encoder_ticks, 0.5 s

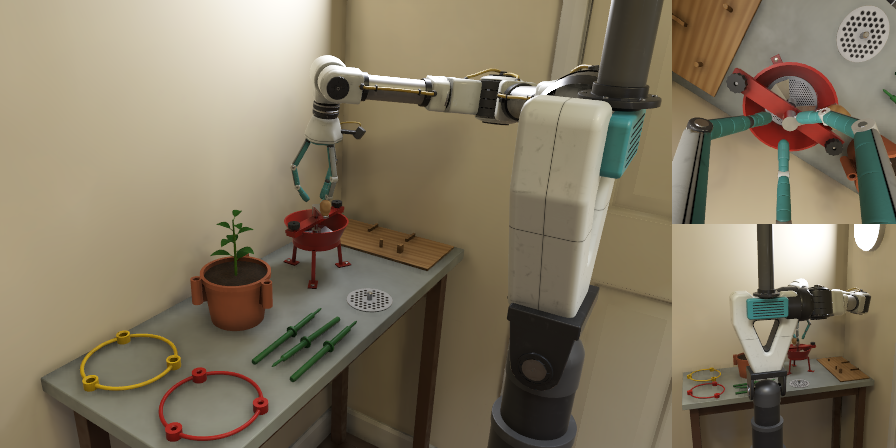R joints 76 55 -74 100 77 -92 -50, 622 -336 1012, 11 -2 -99, -6 100 -3, 36, tips 0 -24 200, 21 12 199, -22 12 200. Torso joints 430. Base. Camera -114 751 1488, 49 -78 -38, -84 -54 2
2913,2671,1209,3190,2923,999,1479,36,0,-24,200,21,12,199,-22,12,200,430,0,0,2048

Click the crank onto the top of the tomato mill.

2936,2624,1208,3101,2982,944,1475,36,0,-24,200,21,13,199,-22,12,199,430,0,0,2048
